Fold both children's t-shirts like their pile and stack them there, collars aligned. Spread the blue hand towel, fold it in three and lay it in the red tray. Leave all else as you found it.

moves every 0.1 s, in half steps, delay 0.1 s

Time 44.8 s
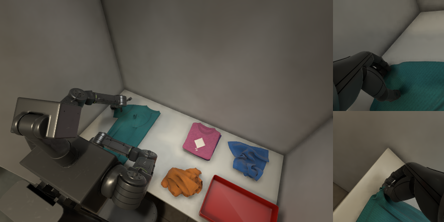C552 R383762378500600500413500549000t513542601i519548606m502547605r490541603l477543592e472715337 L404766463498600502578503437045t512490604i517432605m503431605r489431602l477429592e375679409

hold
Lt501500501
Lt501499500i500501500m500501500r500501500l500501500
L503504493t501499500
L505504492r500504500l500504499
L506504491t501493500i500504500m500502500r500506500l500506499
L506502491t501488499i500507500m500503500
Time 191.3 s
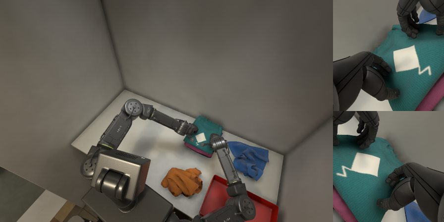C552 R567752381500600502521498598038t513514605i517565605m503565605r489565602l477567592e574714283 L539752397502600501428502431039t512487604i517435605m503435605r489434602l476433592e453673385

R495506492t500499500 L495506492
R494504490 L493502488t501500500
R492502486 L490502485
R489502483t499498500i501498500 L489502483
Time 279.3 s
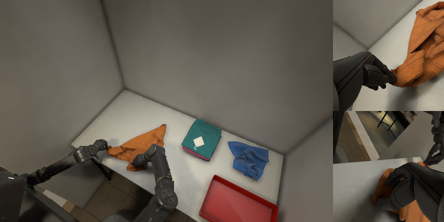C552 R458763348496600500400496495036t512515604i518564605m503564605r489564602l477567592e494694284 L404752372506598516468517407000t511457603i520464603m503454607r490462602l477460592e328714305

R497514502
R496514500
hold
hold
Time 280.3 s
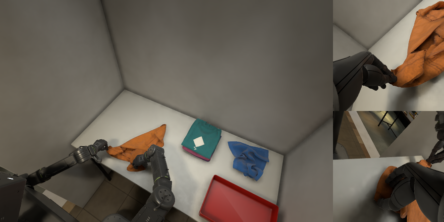C552 R457766349497600500400497495036t512515604i518564605m503563605r489563602l477565592e491695285 L404752372506598516468517407000t511457603i520464603m503454607r490462602l477460592e328714305

R496504498t502522494i500488498m500494499r500496500l500496500
R496504498t501518494i499489498m500493499r500495500l500496500
Rt501511496i499492498m500493499r500494501l500495500
R498502497t500506498i500494499m500494499r500494501l500495500
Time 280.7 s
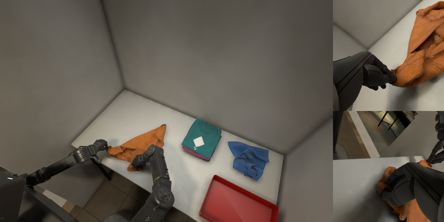C552 R456766349497600500400497495006t514536600i518553603m504557604r490558601l477559592e491695286 L404752372506598516468517407000t511457603i520464603m503454607r490462602l477460592e328714305

R498502497i500494499m500495500r500495501l500496500
R498504497t501506499i500494499l500497499
R498504497t501508497i500493498m500496499r500496500l500497499
R498504497i500492498m500496499l500497500
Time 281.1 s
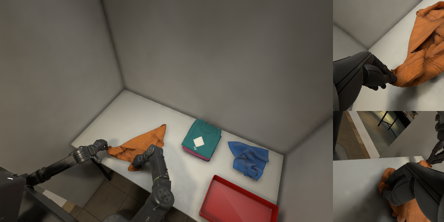C552 R456766349497600500400497495002t514537600i517551604m503553604r489553602l476554592e491695286 L404752372506598516468517407000t511457603i520464603m503454607r490462602l477460592e328714305

R498504497t501509497m500495499r500496500l500497500
R495504496
Rt501510496i499491497m500495499r500497500l500498500
Rt501511495m500494498r500497500l500498500
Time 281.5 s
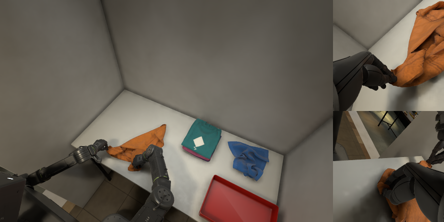C552 R455766349497600500400497495000t514538601i518550604m503551604r489549602l476550592e490695286 L404752372506598516468517407000t511457603i520464603m503454607r490462602l477460592e328714305

Ri499490496
hold
Rl500499500
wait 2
Rt501512495r500498500
hold
R501502497
R501498497i500489497m501494498
R505492497498502501500
R508484495499504503500i500489496l501499500
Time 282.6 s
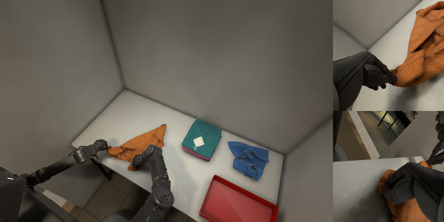C552 R455766349497600500400497495000t514538601i517550605m503550605r489546602l476547592e491695286 L404752372506598516468517407000t511457603i520464603m503454607r490462602l477460592e328714305

R513476494500506504500t501513494i500489496m500493498r500498500
R515472493500506504500
R520468490500506504500i500489496l500499500
R524466490500508504500t501514494i500488496m501493497
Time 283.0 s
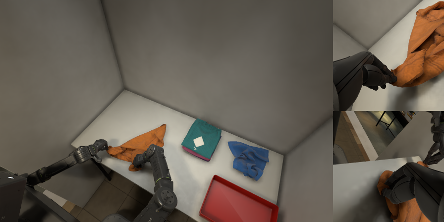C552 R457763348495600500400495497000t514538602i517549605m503550606r489545602l477547592e494694284 L404752372506598516468517407000t511457603i520464603m503454607r490462602l477460592e328714305

R529464486500510504500
R534462483499510506500r500499500l500499500
R535464480498510504500t501515493i499488495
R532468483499510503500m500492496l500499500e537486477
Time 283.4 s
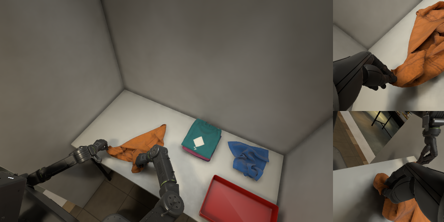C552 R461757346493600501400493502000t514538602i518549605m503550606r489544602l477546592e501693279 L404752372506598516468517407000t511457603i520464603m503454607r490462602l477460592e328714305

R522476486r500499500
hold
Rm501492497 L499498498
hold
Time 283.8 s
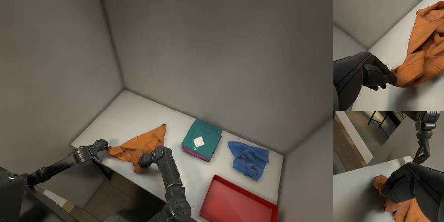C552 R465753344492600501401492507000t513538602i517549605m503549606r489543602l477545592e506691275 L404751372506598516468517407000t511457603i520464603m503454607r490462602l477460592e328714305

hold
hold
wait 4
R512486493501506502500 L499486498
R524470485500510504500 L500472500504500500500
